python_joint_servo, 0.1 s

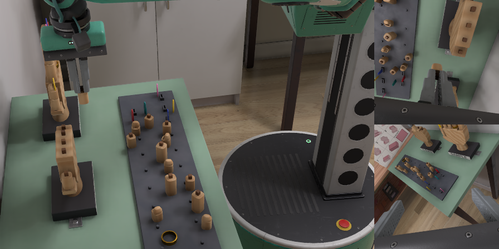R joints 89 44 -74 134 -104 50 -125, 457 8 261, 31 77 -55, 75 -56 -36, 110. L joints -49 130 43 82 117 -81 -65, 637 441 208, -1 0 -100, 100 9 -1, 6. Torso joints 548. Base. Camera 515 1314 787, -7 -78 -62, -100 9 0
right.servo_j([1.556, 0.773, -1.293, 2.332, -1.821, 0.867, -2.188])
right.gripper.move(0.110)
left.servo_j([-0.852, 2.276, 0.744, 1.430, 2.049, -1.422, -1.140])
left.gripper.move(0.006)
torso.move(0.548)
base.move(0.000, 0.000, 0.000)

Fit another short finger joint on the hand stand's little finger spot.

left.servo_j([-0.907, 2.310, 0.757, 1.274, 2.069, -1.439, -1.239])
left.gripper.move(0.000)
